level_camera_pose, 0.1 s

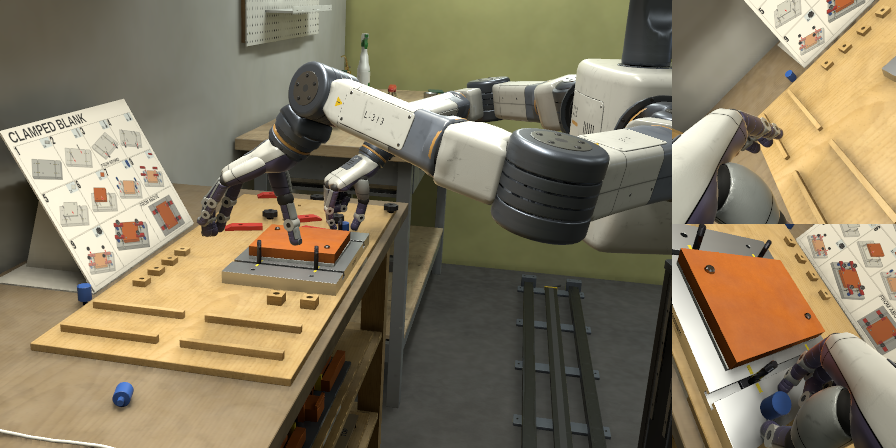R 27 440 1470, -4 100 -3, -92 -5 -38, 16, tips 16 25 124, 15 69 125, 6 43 71, -10 41 64, -21 39 58. L -102 317 1019, -1 100 0, 93 1 -37, 96, tips 15 13 123, 21 -106 124, 4 -107 125, -13 -107 122, -28 -105 102. Base. Camera 494, 1 29 96, 100 -3 0
R507610618496600497408495462016t500500500i500500500m500500500r500500500l500500500 L474579505499600500593501463096t500500500i500500500m500500500r500500500l500500500 B500500500

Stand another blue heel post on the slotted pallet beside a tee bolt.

R507610618496600497408495462017i500499500m500501503r500500501 Lm500501500l500501500
